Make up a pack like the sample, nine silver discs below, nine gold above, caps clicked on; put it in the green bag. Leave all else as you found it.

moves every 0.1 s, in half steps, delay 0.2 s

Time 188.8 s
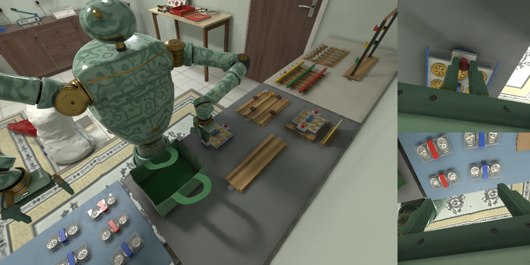C547 R380638303500600501427500431110e332547344 L498681399500600500433500574017e544610454

L500504500
hold
hold
L500506500
L500510500
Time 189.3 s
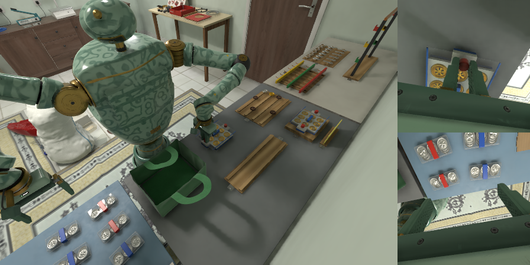C547 R380638303500600501427500431110e332547344 L498682399500600500433500574017e544610454

L500512500
L498512501
L499514503
L501518502
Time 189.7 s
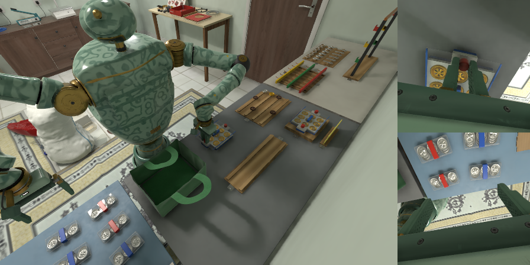C547 R380638304500600500427500431110e332547344 L498683399500600500433500574017e544611454

L501522502
L501526502
hold
L501524502
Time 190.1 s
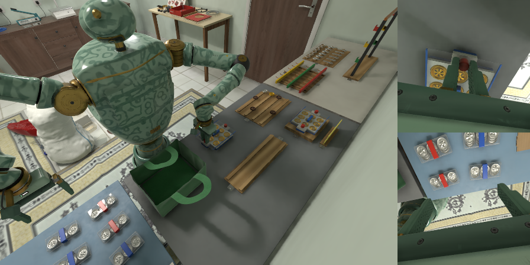C547 R380638304500600500427500431110e332547344 L498683399500600499433500574017e544611454

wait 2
L500516500
L500512500
L498508501
L498504501500500500515
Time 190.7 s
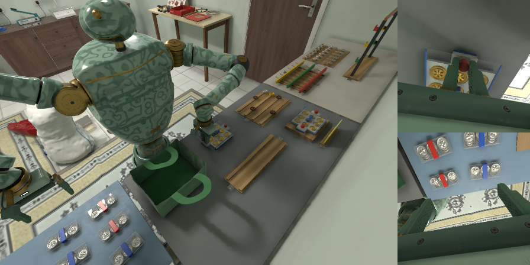C547 R380638304500600500427500431110e332548344 L498684399500600500433500574017e544611454

L498502501
hold
hold
L503498501
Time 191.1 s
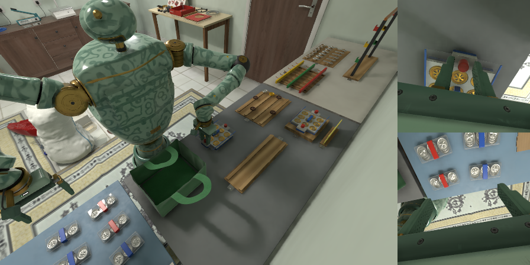C547 R380638303500600501427500431110e332547344 L498684399500600500433500574032e544611454

L509482510
L521468521
L545472543
L563486560
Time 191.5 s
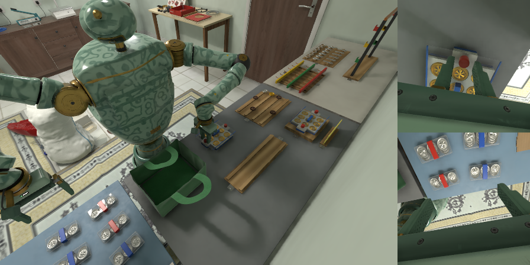C547 R380638303500600501427500431110e332547344 L499681400500600500433500574032e544610455

L557496556
L539502538
L520502517
hold
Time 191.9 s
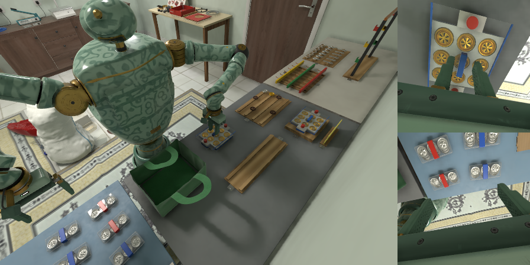C547 R380638304500600500427500431110e332547344 L512678412499600499433500574032e545606475

hold
hold
L501518502
L503530501
L502530499
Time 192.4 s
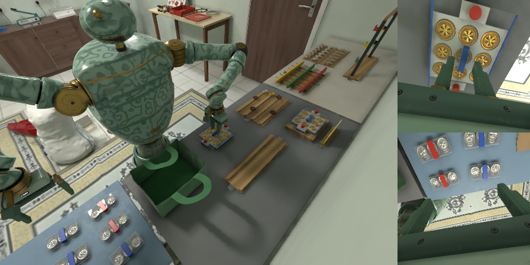C547 R380638304500600501427500431110e332547344 L512678412500600500433500574032e545606476

L500522500
L498514501
hold
L500504500
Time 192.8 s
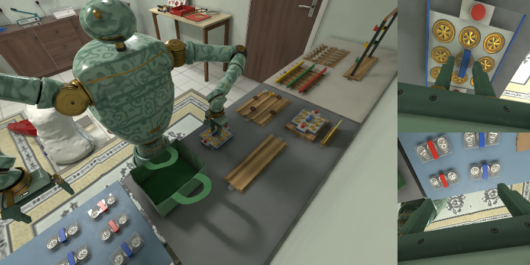C547 R380638303500600501427500431110e332547344 L513683412500600500433500574032e544609475

L501504502500498500468
hold
hold
L500502500
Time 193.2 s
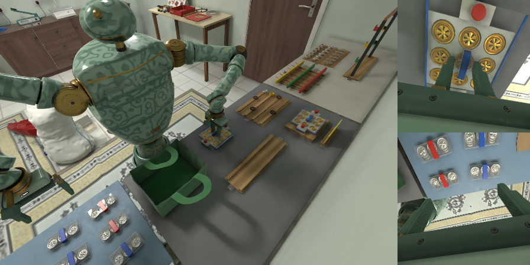C547 R380638303500600501427500431110e332547344 L513684412500600500432500573011e544609475

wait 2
L500480500
L497456497
L492428488
L487406479
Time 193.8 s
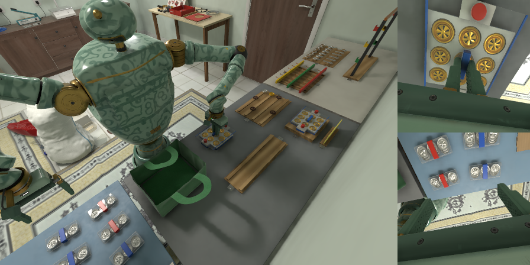C547 R380638303500600501427500431110e332547344 L513681412500600500432500573011e544607476

L485396471495502497500e505438475
L485396465489502491500e501434468
L483398459483500484500e501436468
L481402453480500481500e496434459
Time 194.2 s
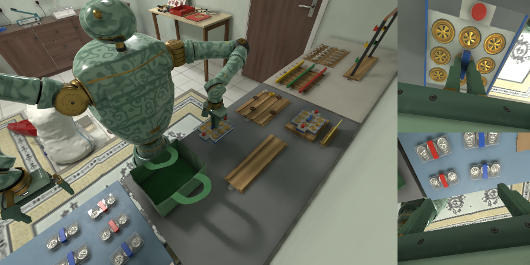C547 R380638303500600501427500431110e332547344 L510662407501600497432503574011e546595471

L478410444476500478500
L476416434473500475500
L468430424471500475500
L463446415471502475500
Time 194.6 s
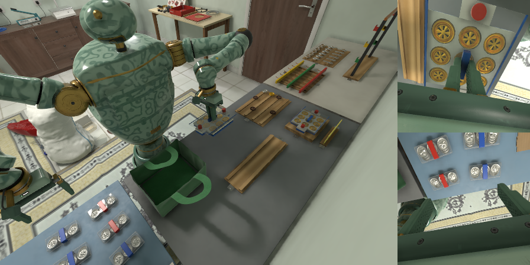C547 R380638303500600500427500431110e332547344 L507644398514598485434521572011e545585464

L458462406471502475500
L455474401474500477500
L452486400477500480500
L452494400480502483500
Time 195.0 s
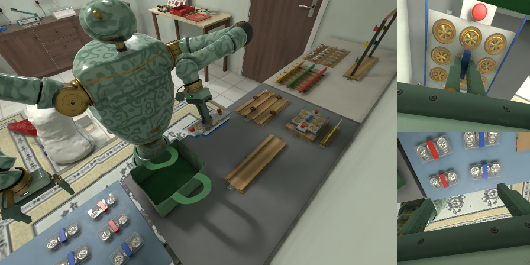C547 R380638304500600500427500431110e333547344 L500632381531589466440546566011e539574445

L450500400486502490500e443504404
L449502403
L450502405
L450500407
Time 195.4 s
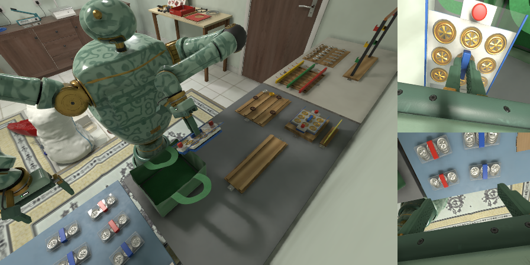C547 R380638303500600500427500431110e333547344 L488630357541579454447561558011e524571418

L452500412
L459500423
L470502442
L480502462
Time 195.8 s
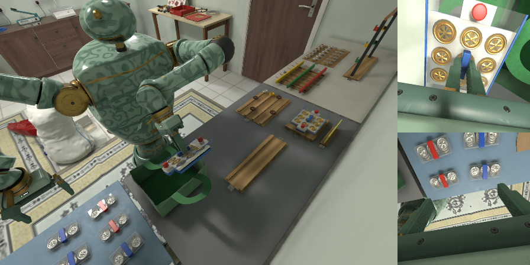C547 R380638303500600500427500431110e333547344 L477630338541579455447561558011e512574405

L492500481
hold
hold
hold
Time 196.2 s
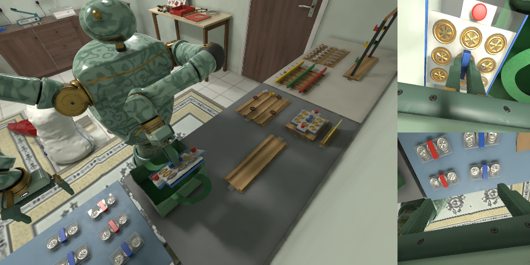C547 R380638303500600501427500431110e332547344 L474630331541579454447561558011e508576401

hold
L498518501
L498538501
L499562503e503540491
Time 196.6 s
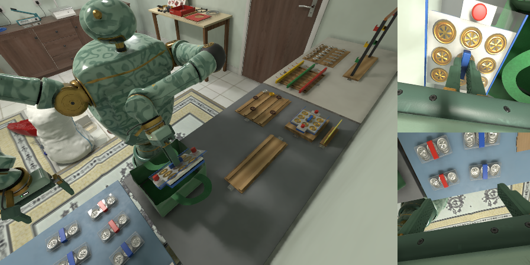C547 R380638303500600501427500431110e332547344 L474631331541579454447561558011e508576401

L497576505
L496576508
L492562509
L481546520
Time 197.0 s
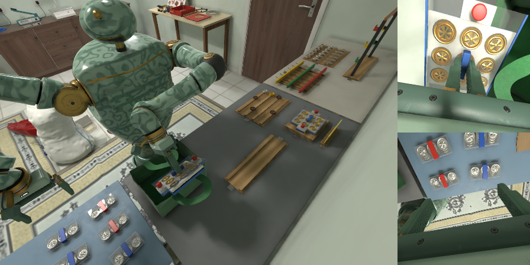C547 R380638303500600501427500431110e332547344 L473644331541579454447561558011e508584399

L471536534
L462528541
L462528541503500501500
L464528540506500505500
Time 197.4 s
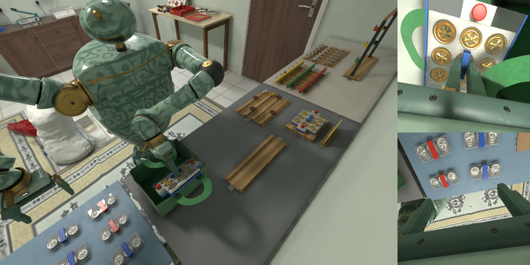C547 R380638303500600501427500431110e332547344 L468654337541579454447562558011e506589397

L469530535509500510500
L477532526515500514500
L485534519520500517500
L491536511523500520500
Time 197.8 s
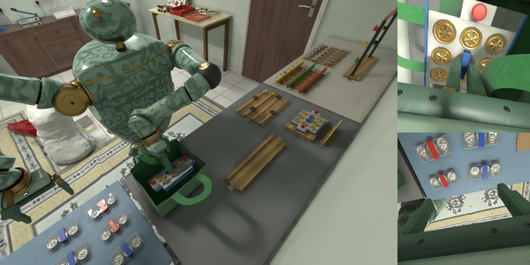C547 R380638303500600501427500431110e332547344 L461661344535584460443553562011e505591396

L492540509527500525500
L497542505529500527500
L501544502527500525500
L502544499526500523500
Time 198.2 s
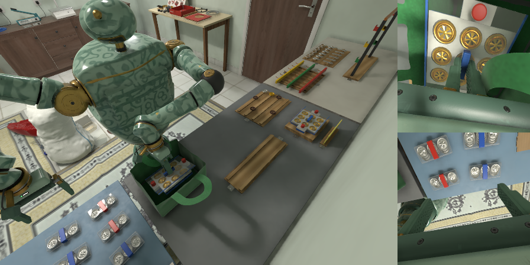C547 R380638303500600501427500431110e332547344 L460669346520595478436530571011e508600398

L503544497526500523500
L503542497521500521500
L502538499515500514500
L500530500509500508500
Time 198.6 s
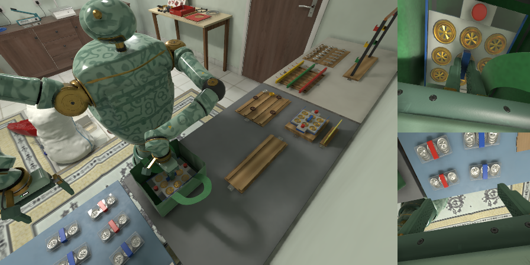C547 R380638303500600501427500431110e332547344 L461678345503600496433505574011e509609399

L500520500
L500514500
L501510502
hold
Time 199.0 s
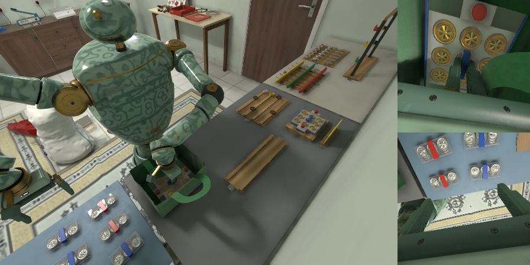C547 R380638303500600501427500431110e332547344 L461683345499600500433500574011e508613400

hold
hold
hold
hold
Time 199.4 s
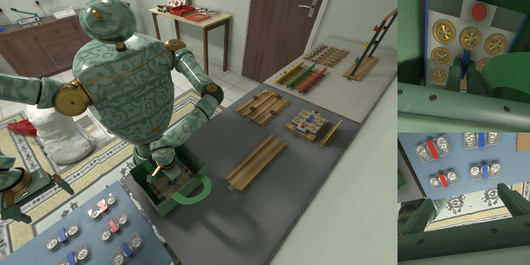C547 R380638303500600501427500431110e332547344 L461683345499600500433500574011e508614400

L500500500
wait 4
L500500500
hold
hold
hold
L499502503500500500521
hold
L500502500
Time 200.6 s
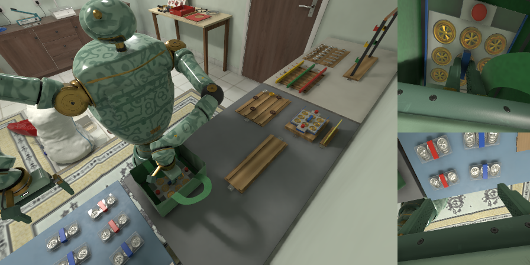C547 R380638303500600501427500431110e332547344 L461683345499600500433500574011e508613400

hold
L501492502
L499476503
L501448502
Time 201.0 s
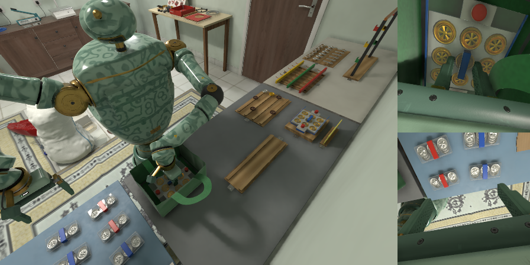C547 R380638303500600501427500431110e332547344 L461683345499600500433500574032e508613400

L501418502
L498394501
L498386501
L504386505
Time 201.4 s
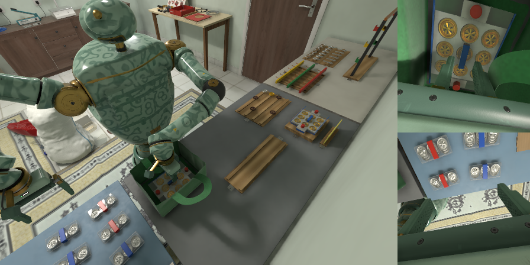C547 R380638303500600501427500431110e332547344 L461673345499600499433500574032e510606399

L512390513
L530402528
L551422549
L568446563500500500540
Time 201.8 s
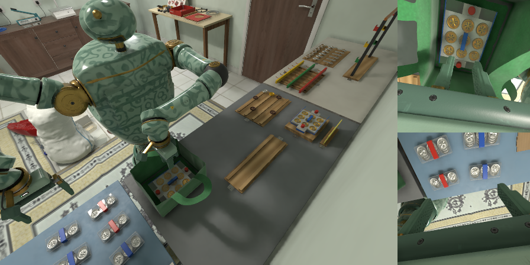C547 R380638303500600501427500431110e332547344 L463646347499600499433500574032e513586402

L576464569500500500540
L568476563502498499536
L550486547
L530494530502500499500
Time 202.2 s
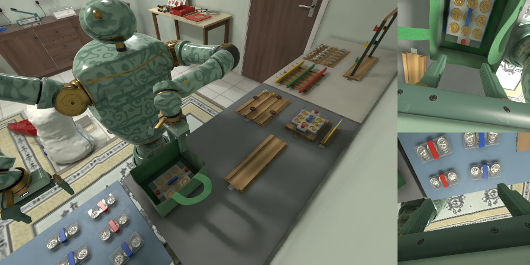C547 R380638304500600501427500431110e332548344 L476635359499600498433501574075e526579417

L515500514
hold
L500502500
hold
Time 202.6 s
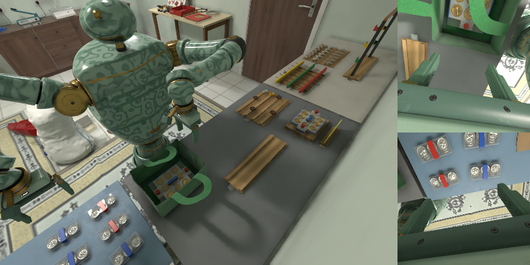C547 R380638303500600501427500431110e332547344 L482633365499600499433500574080e530579421

hold
hold
hold
hold
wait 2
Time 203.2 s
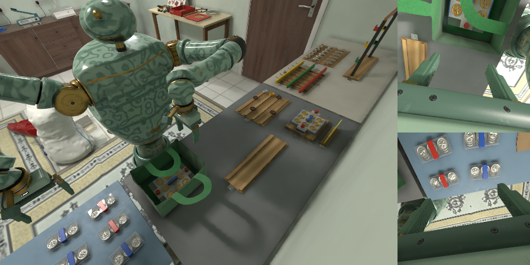C547 R380638303500600501427500431110e332547344 L482633365500600500433500574080e529578421

hold
hold
hold
hold
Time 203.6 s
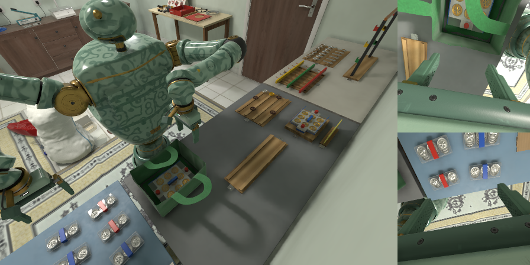C547 R380638303500600501427500431110e332547344 L482633365500600500433500574080e529578421

hold
hold
hold
hold
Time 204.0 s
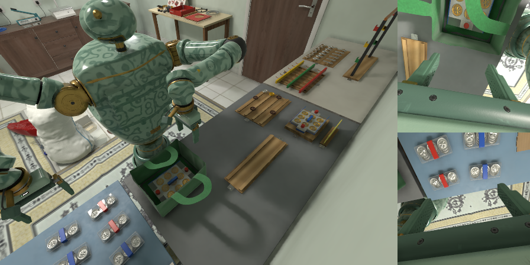C547 R380638303500600501427500431110e332547344 L482633365500600500433500574080e529578421

hold
hold
hold
hold
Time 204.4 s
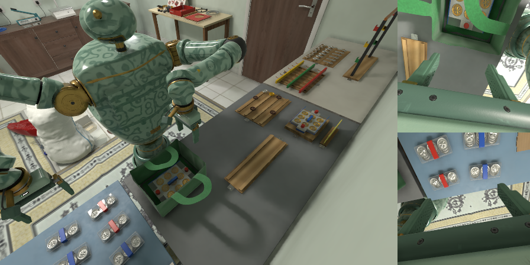C547 R380638303500600501427500431110e332547344 L482633365500600500433500574080e529578421

done
